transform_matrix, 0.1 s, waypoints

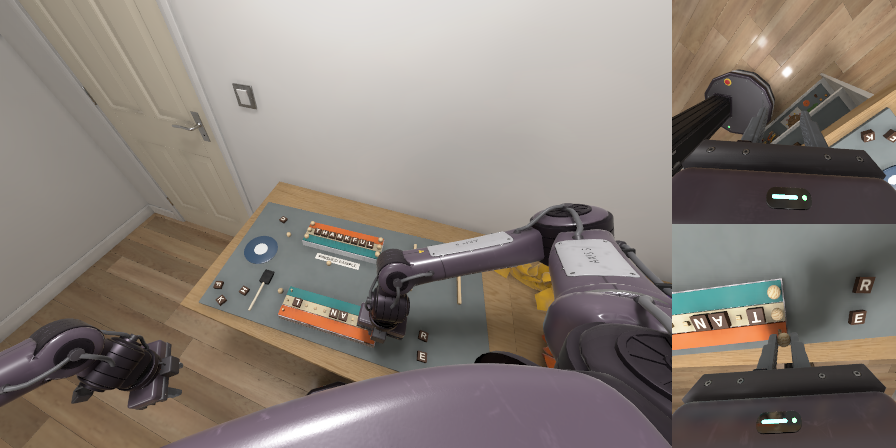R 277 -171 896, 0 -1 -100, -53 -85 1, 18. L 293 336 910, -1 1 -100, 99 10 -1, 47. Base. Head -14 50. Camera 130 -17 1577, 62 -16 -77, -25 -97 0
right matrix: 0.845 -0.534 -0.004 0.277 -0.534 -0.845 -0.006 -0.171 0.000 0.007 -1.000 0.896; gripper: 0.018
left matrix: -0.104 0.995 -0.009 0.293 0.995 0.104 0.008 0.336 0.009 -0.008 -1.000 0.910; gripper: 0.047
base: 0.000 0.000 0.000
head: -0.250 0.873

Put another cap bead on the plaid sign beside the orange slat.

right matrix: 0.856 -0.516 -0.003 0.278 -0.516 -0.856 0.002 -0.160 -0.004 0.000 -1.000 0.890; gripper: 0.000
left matrix: -0.115 0.993 -0.004 0.293 0.993 0.115 0.004 0.336 0.005 -0.004 -1.000 0.910
base: 0.000 0.000 0.001
head: -0.240 0.873
